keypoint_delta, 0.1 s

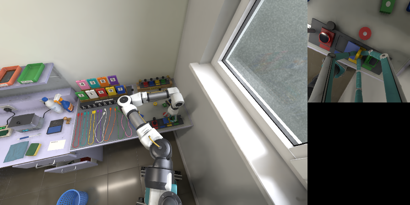R 140 951 455, -9 100 -1, 99 9 15, 18, tips 0 -14 201, 12 8 200, -15 9 200. Base. Head -84 56. Camera 997, 0 83 55, 100 0 0

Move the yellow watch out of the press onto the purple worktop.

R501502501515502501486499497t500505498i497498498m503498499 B500500500 E500500
